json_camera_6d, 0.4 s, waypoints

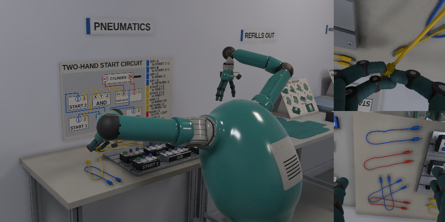R 326 -80 1972, -2 97 24, -66 16 -73, 126, tips 0 -75 146, 12 74 147, -12 74 147. L -337 179 1678, -49 66 57, -59 23 -77, 0, tips 0 10 129, 12 -13 132, -12 3 129. Base. Camera 1489, 2 -97 -24
{"right": {"position": [0.326, -0.080, 1.972], "rotation": [0.750, 0.171, -0.639, -0.661, 0.164, -0.732], "gripper": 0.126, "thumb": [0.000, -0.075, 0.146], "index": [0.012, 0.074, 0.147], "middle": [-0.012, 0.074, 0.147]}, "left": {"position": [-0.337, 0.179, 1.678], "rotation": [0.642, 0.717, -0.272, -0.588, 0.233, -0.774], "gripper": 0.000, "thumb": [0.000, 0.010, 0.129], "index": [0.012, -0.013, 0.132], "middle": [-0.012, 0.003, 0.129]}, "base": [0.000, 0.000, 0.000]}

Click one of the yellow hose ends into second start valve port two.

{"right": {"position": [0.326, -0.080, 1.973], "rotation": [0.750, 0.171, -0.639, -0.661, 0.163, -0.732], "gripper": 0.126, "thumb": [0.000, -0.075, 0.146], "index": [0.012, 0.074, 0.147], "middle": [-0.012, 0.074, 0.147]}, "left": {"position": [-0.299, 0.156, 1.675], "rotation": [0.452, 0.647, -0.614, -0.678, -0.198, -0.708], "gripper": 0.000, "thumb": [0.000, -0.002, 0.121], "index": [0.012, 0.000, 0.125], "middle": [-0.012, 0.008, 0.125]}, "base": [0.000, 0.000, 0.000]}
